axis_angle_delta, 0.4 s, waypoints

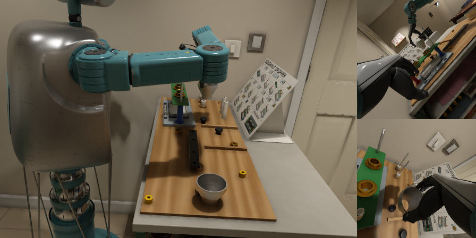R 579 -38 201, 0 -1 -100, 90 44 -1, 76, tips 15 2 124, 21 93 126, 3 93 125. L 389 282 142, 30 -30 -91, -64 64 -42, 54, tips 15 -12 125, 21 -81 126, 4 -82 125. Base. Camera -124 -943 532, 49 77 -41, 86 -51 7

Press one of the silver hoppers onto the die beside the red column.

right position: -2.0 14.4 2.7; rotation: 0.16 -0.02 0.99 3.0; gripper: 6.2; thumb: 0.1 2.9 -0.1; index: -0.1 -1.8 0.1; middle: 0.0 -0.9 -0.1
left position: 0.0 0.0 0.0; gripper: 5.4; thumb: 0.0 0.0 0.0; index: 0.0 0.0 0.0; middle: 0.0 0.0 0.0
base: 0.0 0.0 0.0
